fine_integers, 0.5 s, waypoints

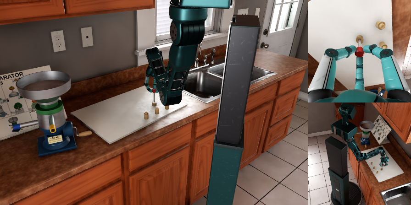R 324 -356 115, 0 0 -100, -18 98 0, 21, tips 0 -19 153, 16 9 153, -17 10 152. Base. Camera -73 959 752, 26 -85 -46, -96 -29 1
32404,-35609,11524,2878,-31255,20,2105,0,-1853,15251,1600,924,15267,-1686,974,15227,0,0,0

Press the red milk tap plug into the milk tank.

32589,-35546,15109,3013,-31225,21,284,0,-358,14483,-341,-257,14048,166,-114,14110,-5,-8,1
